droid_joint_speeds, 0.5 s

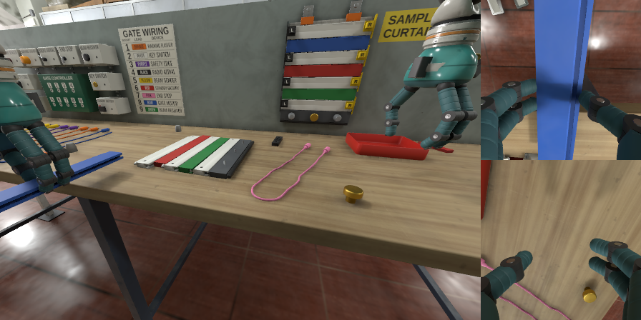R joints 73 65 -47 82 -97 100 23, 532 -340 964, -1 0 -100, -99 -14 1, 63, tips 0 -41 146, 12 40 146, -12 39 147. L joints 55 72 -38 104 -98 95 114, 452 335 911, 0 -2 -100, 29 96 -2, 42, tips 0 28 145, 12 -31 146, -12 -32 146. Torso joints 470. Base. Head 0 24. Camera 200 0 1055, 91 0 -41, 0 -100 0

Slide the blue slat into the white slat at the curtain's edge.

[0.00, 0.00, 0.00, 0.00, 0.00, 0.00, 0.00, 0.49, 0.000, 0.000, 0.000, 0.000, 0.000, 0.000, 0.000, 0.000, 0.000, -0.02, -0.05, -0.04, -0.05, -0.05, -0.02, -0.02, 0.78, 0.000, 0.000, 0.000, 0.000, 0.000, 0.000, 0.000, 0.000, 0.000, 0.000, 0.000, 0.000, 0.000, 0.00, 0.00]
